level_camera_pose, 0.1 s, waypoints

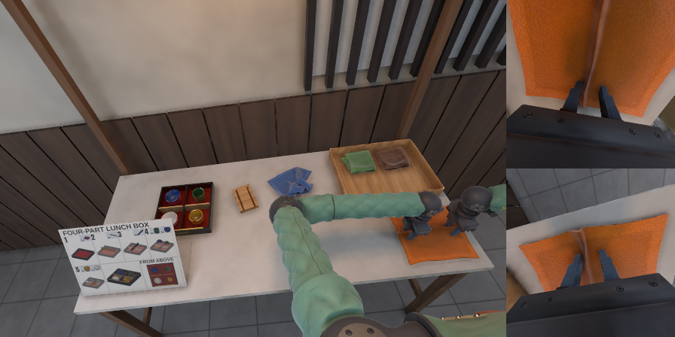R 696 1063 557, 0 100 0, 6 0 -100, 32. L 526 1063 549, 0 100 0, 7 0 -100, 32. Base. Camera 1878, -8 74 67, 99 10 0
R674766389500600500506500400032 L632766387500600500507500400032 B500500500

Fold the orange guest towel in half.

R674766389500600501506501400032 L632766387500600500506500400032 B500499500
